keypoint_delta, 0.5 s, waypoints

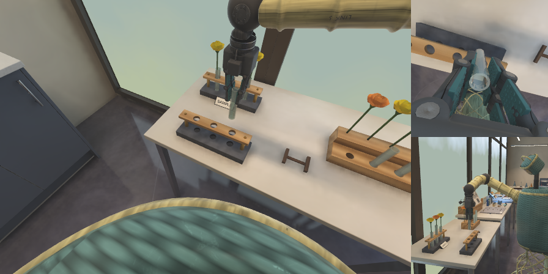R 94 364 461, 1 100 0, 88 -1 -48, 21. Camera 601, 0 79 62, 100 0 0

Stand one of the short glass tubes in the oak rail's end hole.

R379499529518500491481501511
